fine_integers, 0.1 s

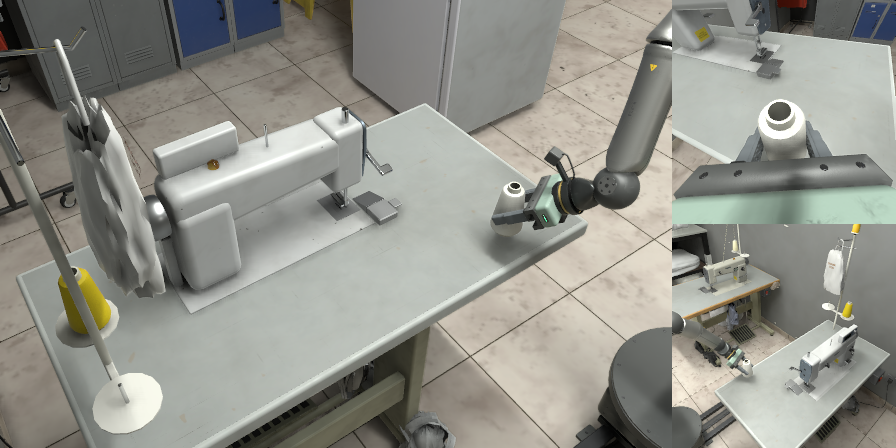R 465 -365 88, 36 -72 -60, -90 -44 0, 51. Base. Camera 1266 242 992, -39 -59 -70, -83 56 -1
46465,-36462,8809,20853,-12940,10429,5121,0,0,0

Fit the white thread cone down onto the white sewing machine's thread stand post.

47888,-34849,12319,20590,-13211,10299,4647,2,-1,0
